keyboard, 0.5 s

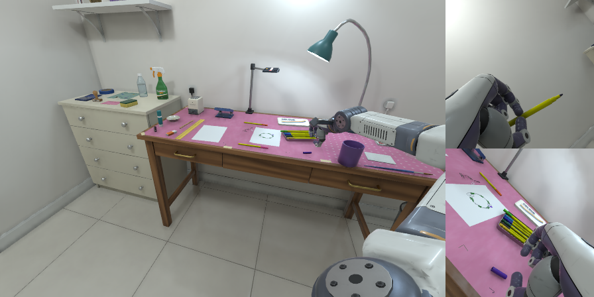R 383 363 731, -1 95 30, -3 -30 95, 14, tips 17 26 106, 17 68 107, 6 43 74, -10 40 66, -21 39 60. L -519 290 118, -57 65 50, 48 76 -43, 0, tips 18 -36 107, 19 -53 109, 6 -45 63, -10 -43 56, -22 -41 51. Base. Head -43 29. Camera 442, 0 48 88, 100 0 0

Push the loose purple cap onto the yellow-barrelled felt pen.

R> d3 f10 w12 k2
